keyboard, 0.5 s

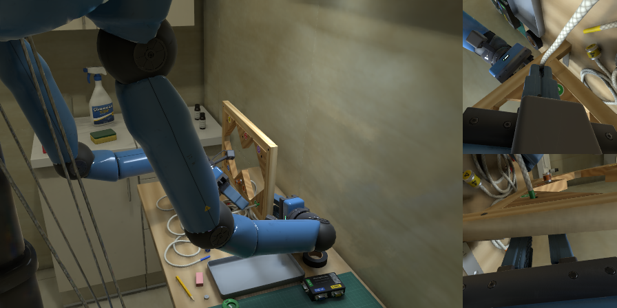R 132 640 1019, -40 17 90, -5 -99 17, 25. L 45 638 1003, 73 46 -50, 7 68 73, 5. Base. Camera 731, 1 43 90, 100 -2 0

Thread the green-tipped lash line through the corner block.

R> a5 f1 w7 l1 L> d12 w4 x5
